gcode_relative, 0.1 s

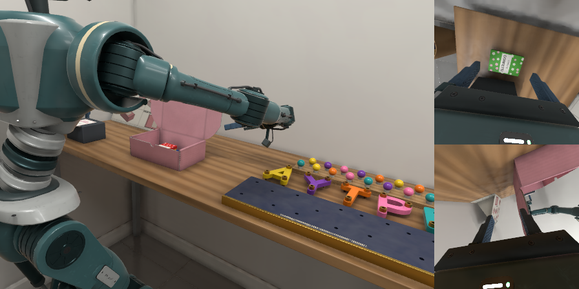R 576 -229 136, -2 94 -35, -99 2 11, 56. L 425 494 63, 0 12 -99, 100 -9 -1, 108. Base. Camera -376 -691 408, 83 46 -31, 50 -86 7

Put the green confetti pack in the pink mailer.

T2 G91 G1 X-0.4 Y0.8 Z-12.6 A0.0 B0.0 C0.2 S108.1
